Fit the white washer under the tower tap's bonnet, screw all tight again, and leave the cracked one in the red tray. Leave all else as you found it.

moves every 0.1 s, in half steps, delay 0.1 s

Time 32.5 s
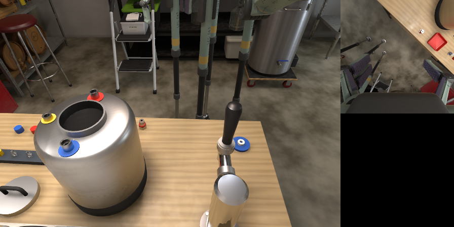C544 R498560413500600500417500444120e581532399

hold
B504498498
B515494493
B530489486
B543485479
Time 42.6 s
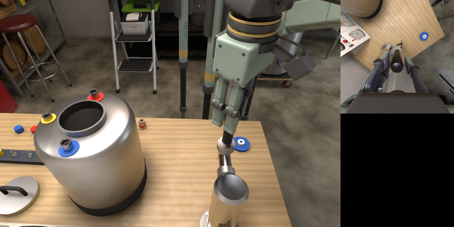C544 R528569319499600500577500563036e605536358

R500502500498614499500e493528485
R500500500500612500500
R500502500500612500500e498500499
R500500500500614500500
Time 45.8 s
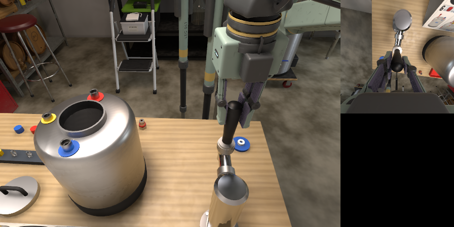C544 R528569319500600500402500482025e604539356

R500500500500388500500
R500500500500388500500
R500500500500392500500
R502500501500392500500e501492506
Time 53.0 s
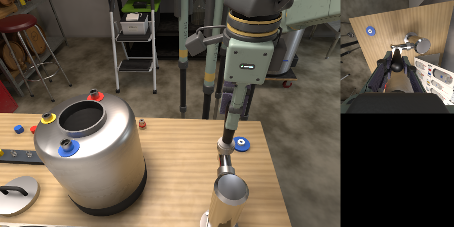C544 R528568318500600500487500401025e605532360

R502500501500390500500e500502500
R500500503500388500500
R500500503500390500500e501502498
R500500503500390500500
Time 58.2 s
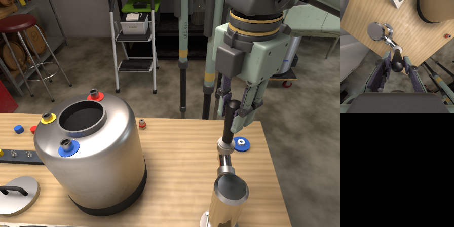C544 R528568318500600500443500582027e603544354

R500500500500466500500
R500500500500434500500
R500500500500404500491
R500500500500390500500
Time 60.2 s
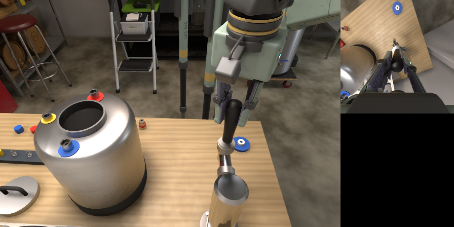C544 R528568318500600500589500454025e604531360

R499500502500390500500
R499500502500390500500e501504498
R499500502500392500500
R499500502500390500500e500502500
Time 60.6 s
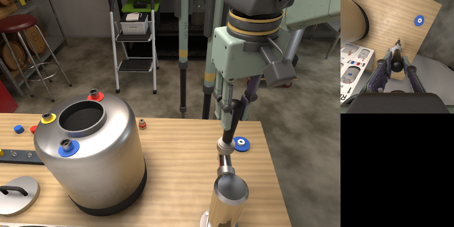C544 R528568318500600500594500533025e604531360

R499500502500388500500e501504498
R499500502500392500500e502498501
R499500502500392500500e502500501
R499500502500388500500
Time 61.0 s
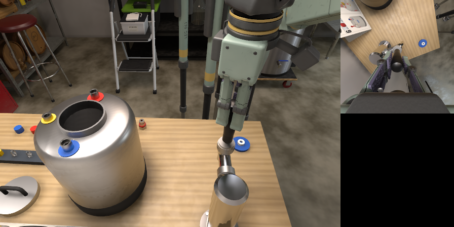C544 R528568318500600500539500592025e604531360

R500500500500398500500
R500500500500436500500e500488507
R500500500500476500500
hold
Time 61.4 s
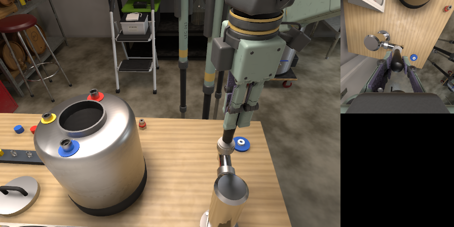C544 R528568319500600500482500598025e604528362

hold
R500500500500506500511
R500500500500518500500
R500500500500548500500
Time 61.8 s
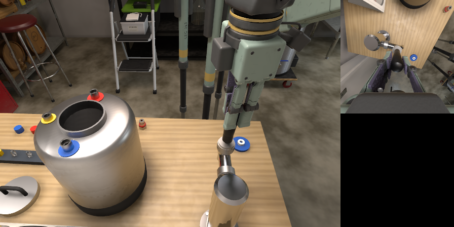C544 R528568319500600500484500599028e604529362

R500500500500580500500
R500500500498596499500
R498500499498598499500
R500500500500596500500
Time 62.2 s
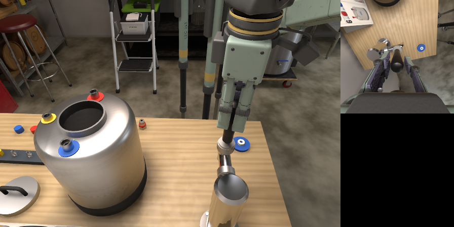C544 R528568319500600500541500591036e604532360

R500500500500596500500
R500500500500596500500e496528485
R500500500500596500500
R500502500500596500500
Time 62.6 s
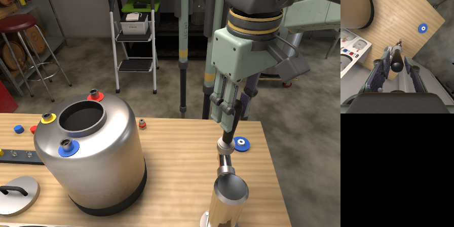C544 R528568319500600500591500542036e604537357

R500500500500596500500
R500500500498596499500e497504498
R500500500500592500482e500494503
R500500500500564500500
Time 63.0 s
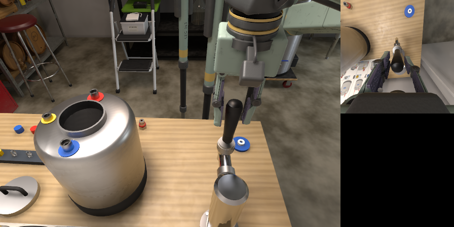C544 R528568318500600500596500472036e603540356

R500500500500530500500
R500500500500496500500
R500500500500468500500
R500500500500438500500
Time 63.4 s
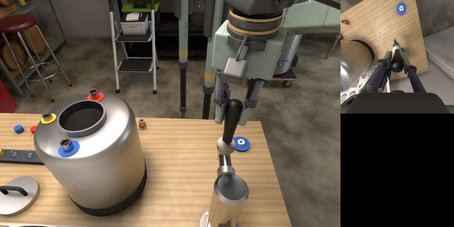C544 R528568318500600500591500458026e603540356

R500500500500416500491
R500500500500408500500
R500500500500406500500
R500500500500404500500
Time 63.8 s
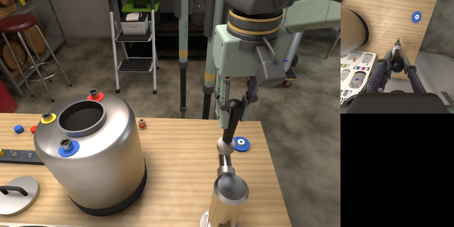C544 R528568318500600500598500518025e604536358

R500500500500406500500
R500500500500404500500
R500500500500406500500e499494502
R500500500500404500500e498506496
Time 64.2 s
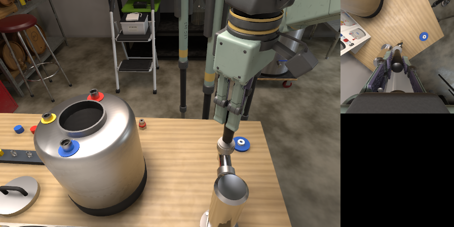C544 R528568318500600500563500577025e604531361

R500500500500404500500
R500500500500406500500
R500500500500412500500
R500496500500444500500
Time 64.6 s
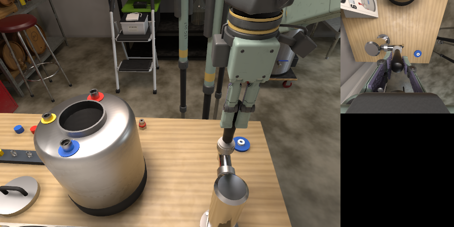C544 R528567319500600500498500600025e604529362

R500492500
hold
hold
hold
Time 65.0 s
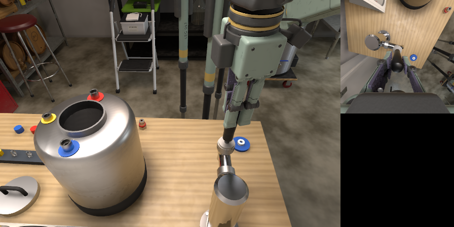C544 R528566318500600500482500598025e604527363

R500482503500520500500
R500466507500542500500
R497470525501560498500
R494490548501572498500e512512494
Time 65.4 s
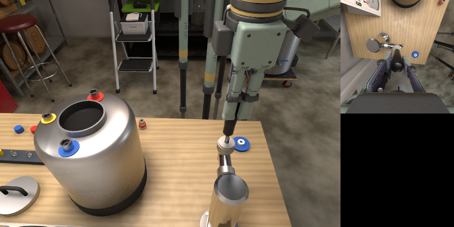C544 R528562320500600500502500600025e603526363

R493516570500590500500e527526490
R492538581500602500500e532538487
R491552586501610498500e527548480
R491560586503614500500e521556475
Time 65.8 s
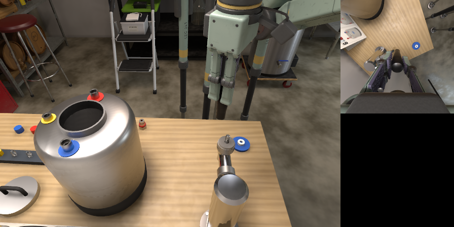C544 R526567335500600499566501575025e608531362

R492570571503612500500e515566473
R494582558503614500500e511566476
R495592541503614500500e512552484
R497596528502612501500e514548488
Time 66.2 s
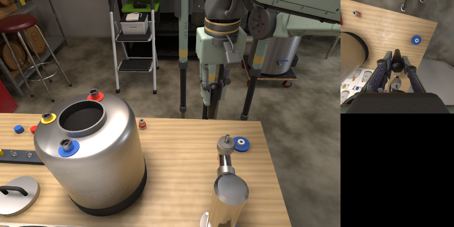C544 R525583349500600500600500501025e611544356

R499600514500614500500e514544491
R502602504500614500500e513554490
R500594500500604500500
R500584500502590501500
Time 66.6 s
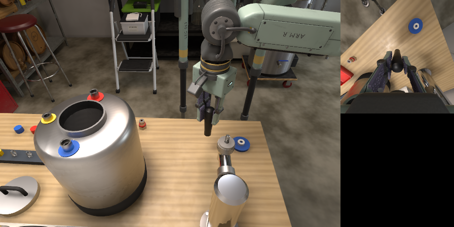C544 R525604352501600500568500427025e614554354

R500568500500564500500
R500550500499536502500
R499534502499516502500
R500522500500504500500
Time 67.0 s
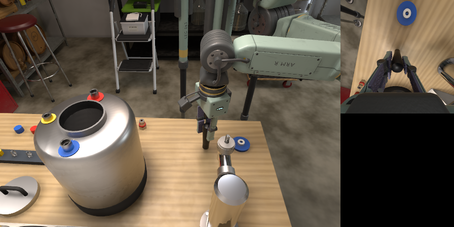C544 R525618352500600500533500405025e615565352

hold
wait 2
R500504500
R500508500
hold
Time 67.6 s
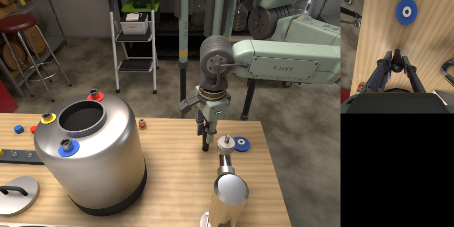C544 R525620352500600500532500405025e615567352

R500510500
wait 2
R500506500
R500502500500500500510
R500500500
hold
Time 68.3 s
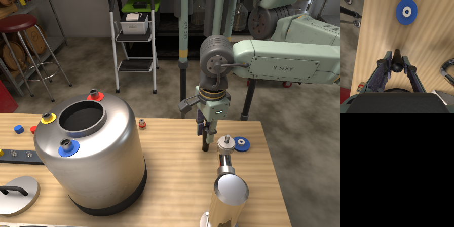C544 R525620352500600500532500405026e615567352

hold
R500496500500504500513
R500482500500522500500
R500462500500544500500
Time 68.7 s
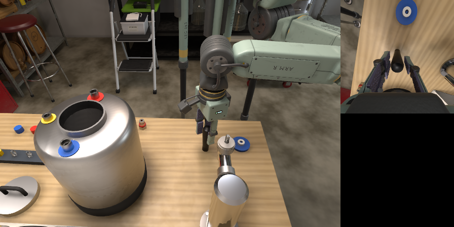C544 R525620352500600500531500405039e615566352

R500438500500570500500
R500418500500592500500e495448506
R501408498500606500500e495424514
R501402496500612500500e493434512
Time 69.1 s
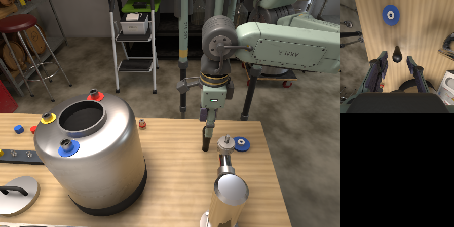C544 R525608352500600500484500401048e614560353

R501408486501610498500
R502412474501610498500e486466505
R503422455500612500500e486470505
R506430438500612500500
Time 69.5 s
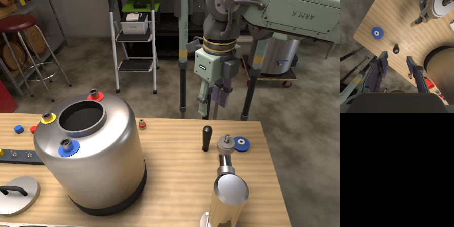C544 R525587349500600501417500445048e612550355

R508448422498610499500
R509464414498608499500
R510476413500606500500e480492497
R507486416500600500500e484488501
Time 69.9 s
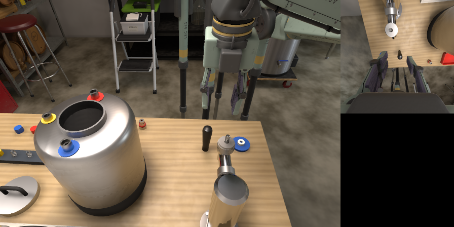C544 R527575334500600500403500523048e607550353

R507512433497590500500e492490501
R505546456497578500500e506488505
R503562475497552500500e516496505
R502560491497522500500
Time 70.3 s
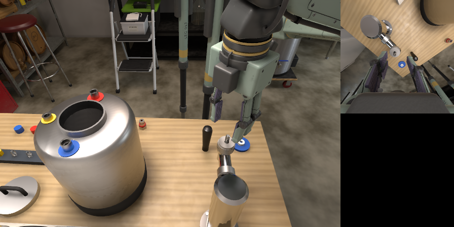C544 R528577320500600501438499579048e606547354

R501546498
R500532500500500500477
R499516502500496500500
R500506500500490500500
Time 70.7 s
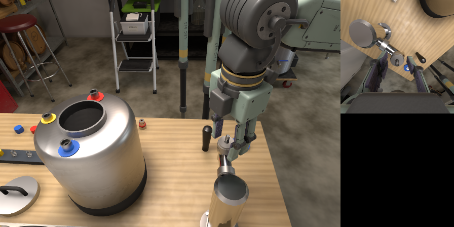C544 R528587319500600500447500585048e608550353

R500500500500490500500
R500500500
hold
hold
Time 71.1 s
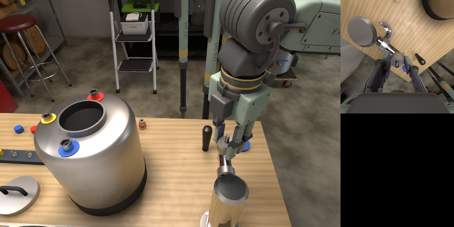C544 R528588319500600500442500582033e608550353

hold
R500500500500500500490
hold
hold
R500500500500484500500
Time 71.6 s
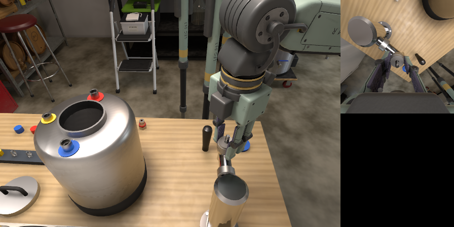C544 R528588319500600500442500582033e608550353

R500500500500462500500
R500500500500432500500
R500500500500404500500
R500500500500394500500
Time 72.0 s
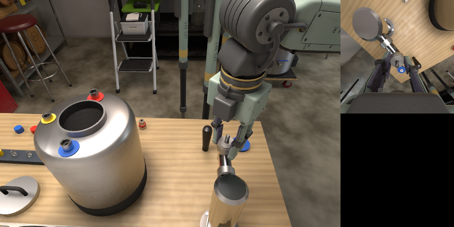C544 R528588319500600500422500562033e609548354

R500500500500392500500
R500500500500392500500
R500500500500392500500
R500500500500390500500
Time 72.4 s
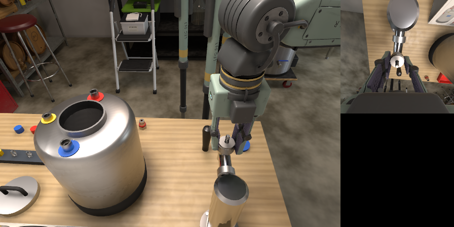C544 R528588319500600500401500487033e609543356

R500500500500388500500
R502500501500390500500e500494503
R502500501500392500500
R502500501500390500500e500500500
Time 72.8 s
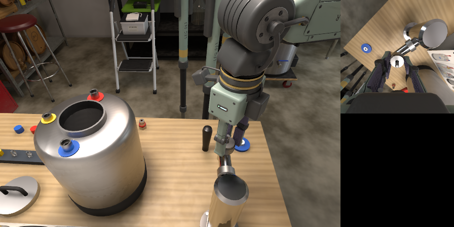C544 R528588318500600500441500420033e609539357

R502500501500390500500e501504498
R502500501500390500500
R502500501500390500500e501502498
R502500501500390500500
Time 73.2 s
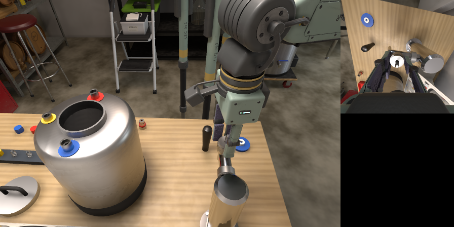C544 R528588318500600500518500402033e609539358

R500500503500390500500e501504498
R500500503500390500500e501506498
R500500503500392500500
R500500503500390500500e500500500
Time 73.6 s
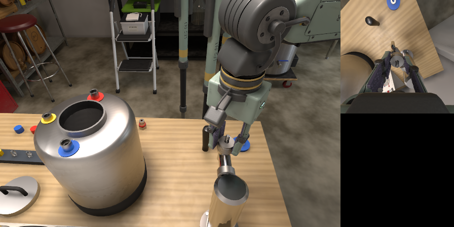C544 R528588318500600500584500445033e609539357

R500500503500388500500e501504498
R500500503500392500500e501510496
R500500503500390500500e500506497
R500500503502392501500
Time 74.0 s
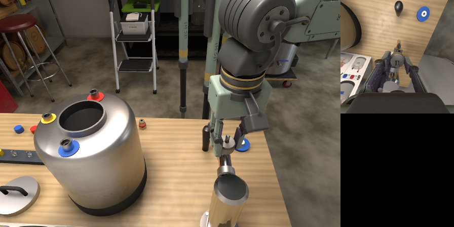C544 R528588318500600500597500524033e609539357

R499500502502392501500e500500500
R499500502500392500500e501504498
R499500502500392500500
R499500502500390500500
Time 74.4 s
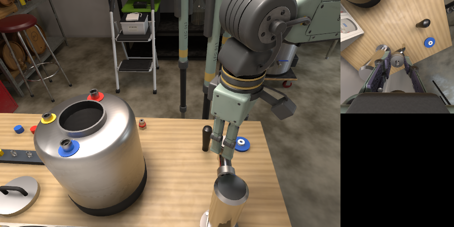C544 R528588318500600500550500586033e609539357

R499500502500400500500
R499500502500436500500
R499500502500476500500
hold
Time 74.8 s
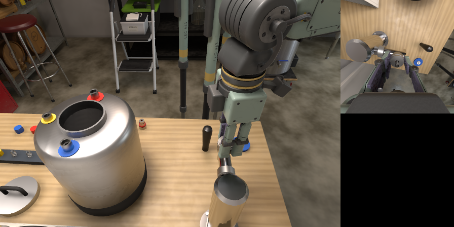C544 R528588318500600500485500599033e608534360

hold
R499500502500508500510
R499500502500520500509
R498500499500556500500
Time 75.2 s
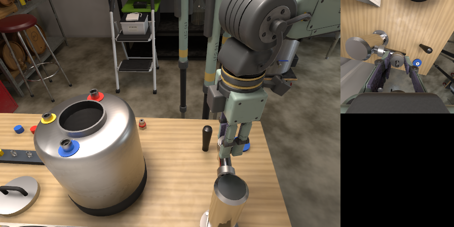C544 R528588319500600500484500599034e608534360

R498500499500590500500
R500500500500606500500
R500500500500614500500e503536485
R500500500500614500500
